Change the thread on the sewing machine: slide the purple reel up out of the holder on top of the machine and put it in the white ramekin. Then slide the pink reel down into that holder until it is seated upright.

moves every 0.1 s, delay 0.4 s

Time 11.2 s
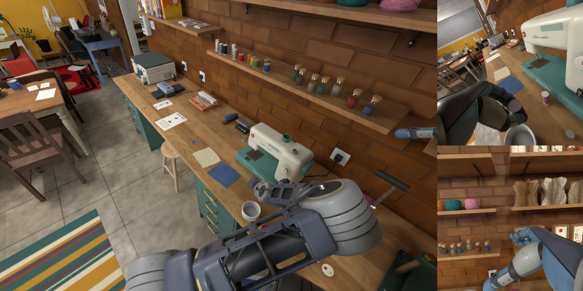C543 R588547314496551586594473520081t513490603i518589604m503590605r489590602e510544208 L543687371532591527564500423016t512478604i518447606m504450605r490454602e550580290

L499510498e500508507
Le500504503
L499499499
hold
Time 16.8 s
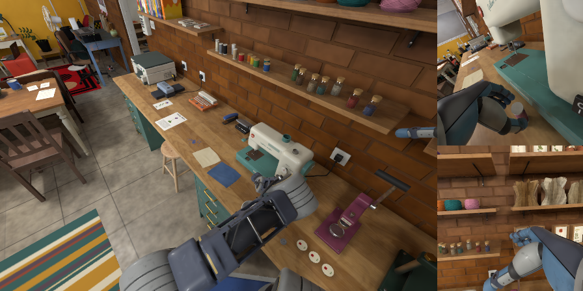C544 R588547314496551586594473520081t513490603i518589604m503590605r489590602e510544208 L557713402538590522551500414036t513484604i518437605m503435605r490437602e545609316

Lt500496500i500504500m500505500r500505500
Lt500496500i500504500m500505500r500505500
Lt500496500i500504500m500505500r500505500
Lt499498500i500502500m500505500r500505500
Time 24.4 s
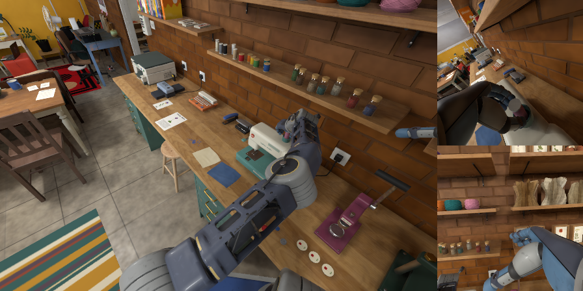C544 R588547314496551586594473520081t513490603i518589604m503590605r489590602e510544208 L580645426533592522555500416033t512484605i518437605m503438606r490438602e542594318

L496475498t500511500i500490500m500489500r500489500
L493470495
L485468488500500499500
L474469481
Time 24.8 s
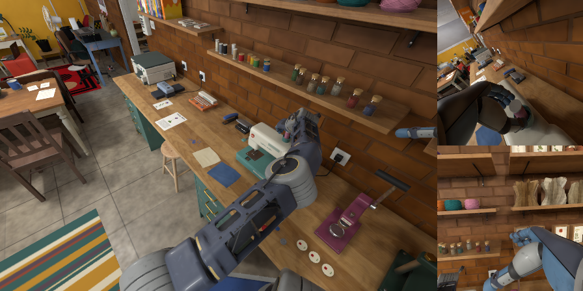C544 R588547314496551586594473520081t513490603i518589604m503590605r489590602e510544208 L580642426534592522555500416043t513489605i518432605m503433606r490432603e541592318

L469472477501500499500
L470477478501499499500
L476483482
L483488487
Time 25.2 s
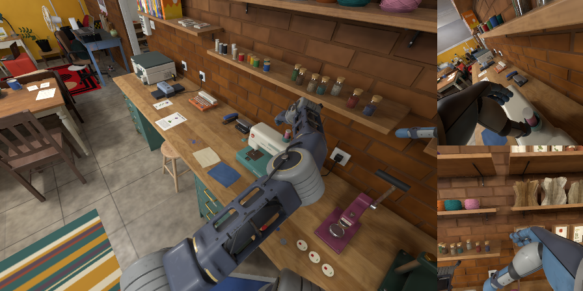C544 R588547314496551586594473520081t513490603i518589604m503590605r489590602e510544208 L574629422534591522555500416059t513497605i518425605m503424606r490424603e541580311

L490493493500500500500
hold
hold
hold
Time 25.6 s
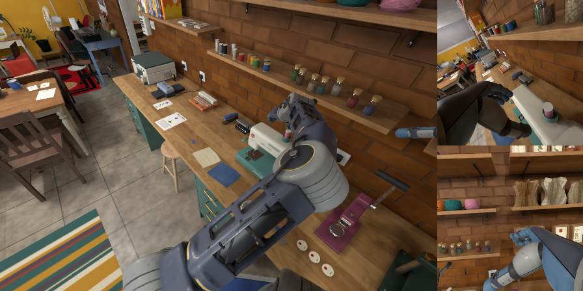C544 R588547314496551586594473520081t513490603i518589604m503590605r489590602e510544208 L564621415535591523555500417060t513497605i518425605m503424606r490424603e539567302

hold
hold
hold
hold
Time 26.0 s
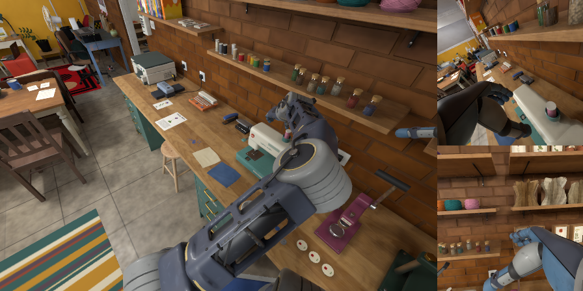C544 R588547314496551586594473520081t513490603i518589604m503590605r489590602e510544208 L564621414535591523555500417060t513497605i518425605m503424606r490424603e539566301

hold
hold
hold
hold
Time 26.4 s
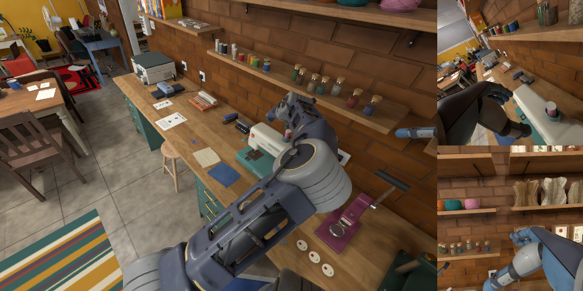C544 R588547314496551586594473520081t513490603i518589604m503590605r489590602e510544208 L564621414535591523555500417060t513497605i518425605m503424606r490424603e539566301

hold
hold
hold
hold
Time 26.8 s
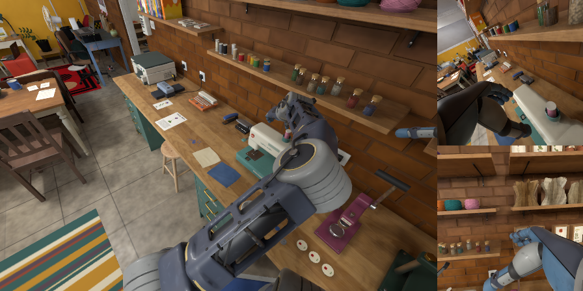C544 R588547314496551586594473520081t513490603i518589604m503590605r489590602e510544208 L564621414535591523555500417060t513497605i518425605m503424606r490424603e539566301

hold
hold
hold
hold
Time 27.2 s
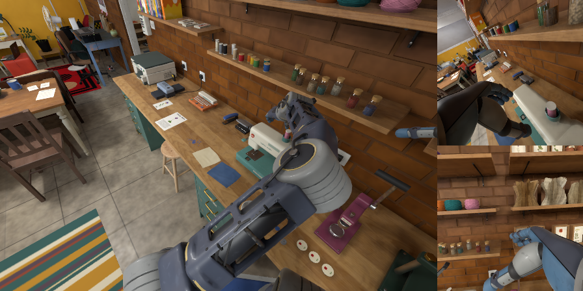C544 R588547314496551586594473520081t513490603i518589604m503590605r489590602e510544208 L564621414535591523555500417060t513497605i518425605m503424606r490424603e539566301

done
